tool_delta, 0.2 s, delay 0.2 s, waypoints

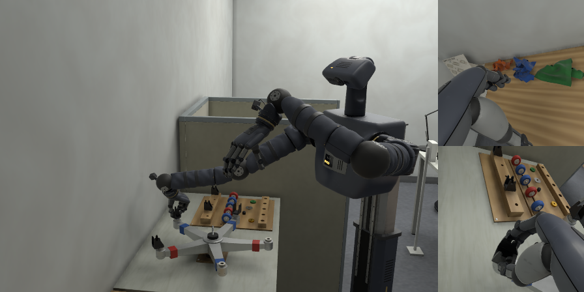R -194 797 1810, -16 98 15, 69 0 72, 25, tips 16 26 124, 25 66 125, 6 66 125, -10 43 55, -22 42 51. L 74 392 1205, 0 100 0, 90 0 43, 96, tips 15 12 123, 21 -106 124, 4 -106 125, -13 -107 122, -28 -104 102. Base. Camera 1672, 0 26 97, 100 0 0

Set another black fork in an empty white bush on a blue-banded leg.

R500499500500500502505t500497500i500503500m500503500r500500500l501499501 L500500500 B500500500
